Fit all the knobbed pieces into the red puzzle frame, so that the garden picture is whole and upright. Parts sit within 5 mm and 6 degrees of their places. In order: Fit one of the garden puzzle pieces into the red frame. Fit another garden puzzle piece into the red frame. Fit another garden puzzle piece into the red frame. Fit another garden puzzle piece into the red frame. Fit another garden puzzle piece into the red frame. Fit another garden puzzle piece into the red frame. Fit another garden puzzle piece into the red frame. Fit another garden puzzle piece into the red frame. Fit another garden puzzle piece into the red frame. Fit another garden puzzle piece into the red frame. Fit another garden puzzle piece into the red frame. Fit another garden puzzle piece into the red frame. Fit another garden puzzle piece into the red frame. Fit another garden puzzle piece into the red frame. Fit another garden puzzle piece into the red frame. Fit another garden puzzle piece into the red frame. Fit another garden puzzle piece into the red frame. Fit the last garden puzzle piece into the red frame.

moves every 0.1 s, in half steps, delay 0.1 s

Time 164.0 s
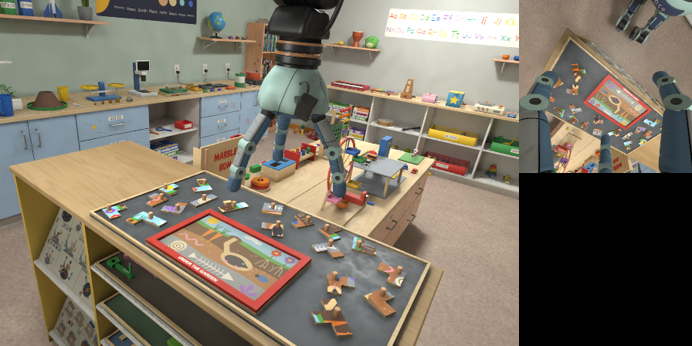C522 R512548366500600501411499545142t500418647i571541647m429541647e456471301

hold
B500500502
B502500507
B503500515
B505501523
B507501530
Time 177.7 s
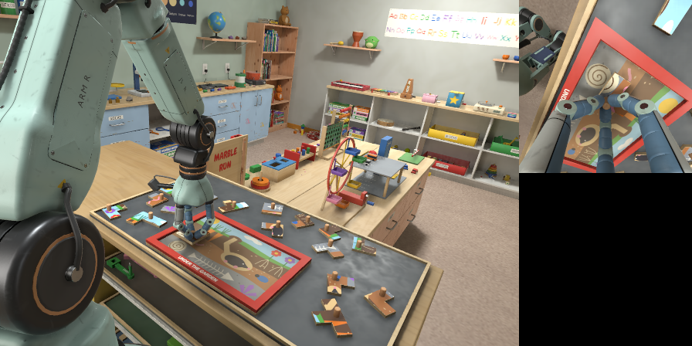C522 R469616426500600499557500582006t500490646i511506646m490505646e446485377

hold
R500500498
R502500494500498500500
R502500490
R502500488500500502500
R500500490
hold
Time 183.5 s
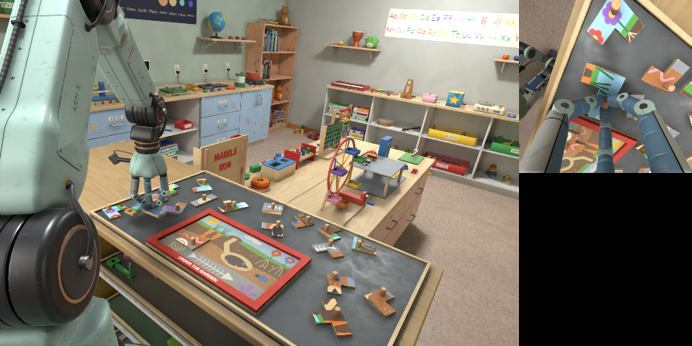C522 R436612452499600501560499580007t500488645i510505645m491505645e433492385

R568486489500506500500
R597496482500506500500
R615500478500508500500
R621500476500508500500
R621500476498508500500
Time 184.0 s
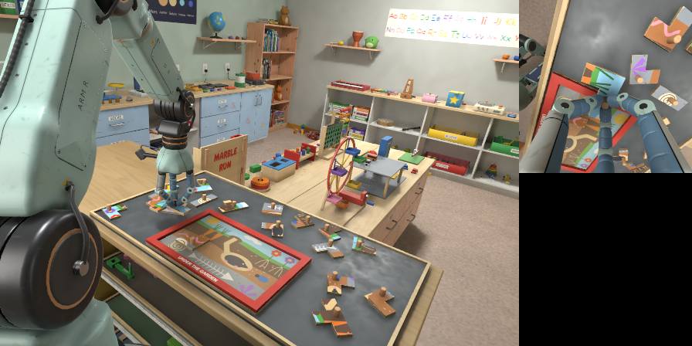C522 R457608448499600501565500576007t500488645i510505645m491505645e442490383

R617502478498508498500
R611502480500508498500
R601502482500508498500
R573510487500506498500
R542520494
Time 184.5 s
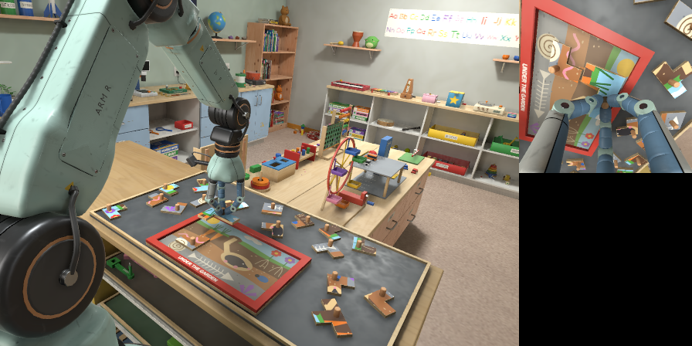C522 R488608443499600500570501571007t500488645i510505645m491505645e456491383

R518534497
R504540498
R498528500500500500500
hold
hold
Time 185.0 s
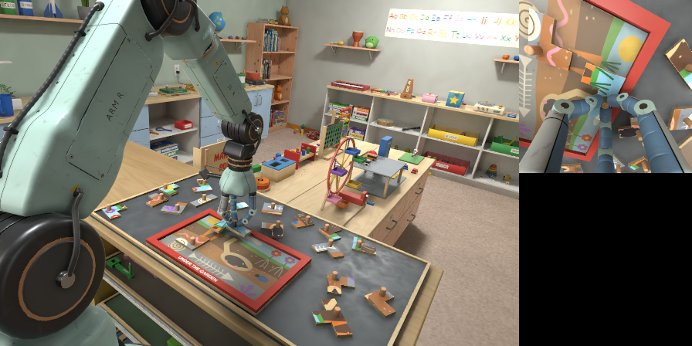C522 R494616442499600500571500571007t500488645i510505645m491505645e461495387

hold
hold
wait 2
R502500502
R504502506500502500500
R502502508
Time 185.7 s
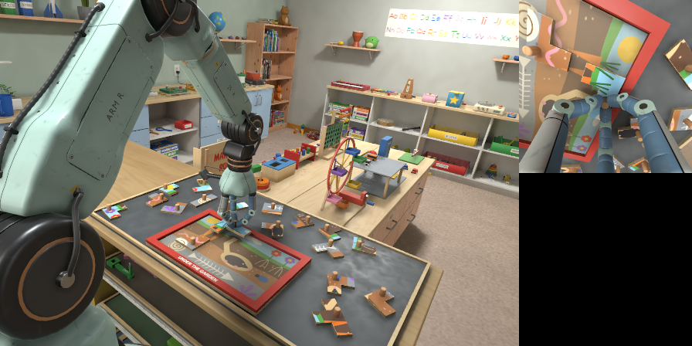C522 R494616442499600501571500570007t500488645i510505645m491505645e461495387

R500502504
R500502502
R500506500500500502500
R500510500
R502512500
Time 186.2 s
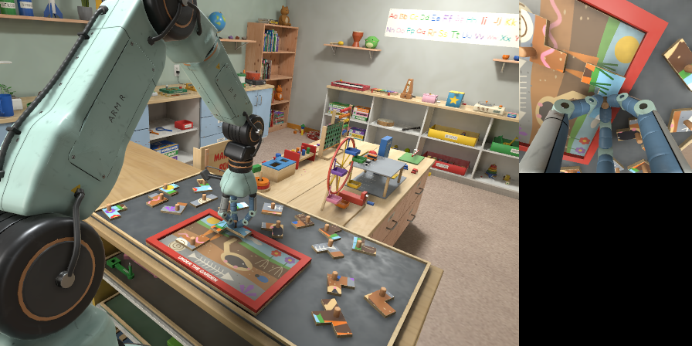C522 R494617443498600500572501570007t500488645i510505645m491505645e461496388

R502512502
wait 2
Rt500508496i490494494m511494494
R500500500t500503499i496498498m504498498
Rt500499500i501501500m499500500
Rt500497500i503502500m497502500
R500500500t500495500i504502500m496502500
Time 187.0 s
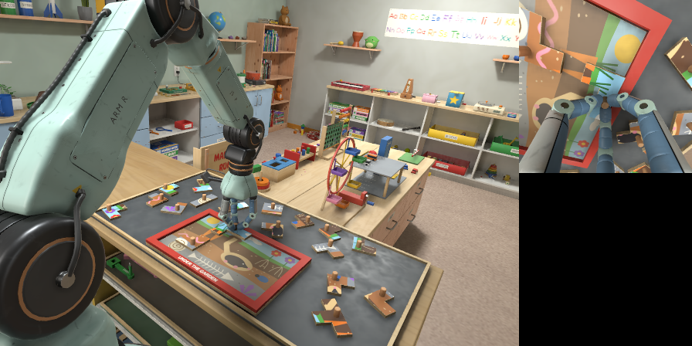C522 R494619443498600500572501570008t500487646i511506646m491505646e462497389

R500496500t500488500i511506500m488507500
R500480500t500490501i509506501m489506501
R502464502
R510462512500504500500
R521472529500512498500
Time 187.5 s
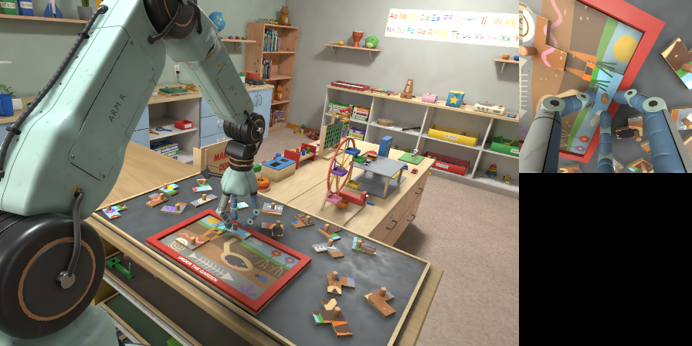C522 R494615443498600500572501570032t500475647i521512646m479512646e461495387

R542484556498522498500
R559492578500530500500
R571498591500534500500
R571500593500534498500
R567500589502534498500
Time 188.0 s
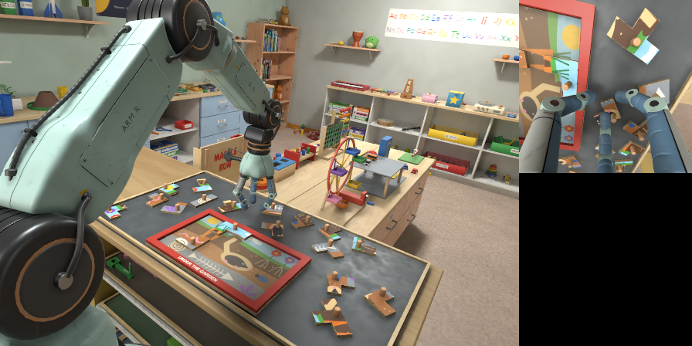C522 R507610460499600500585501553034t500474647i521512646m478512646e469506394

R561502582502530498500
R546508560502522498500
R527514533502514498500
R511520514
R502526506
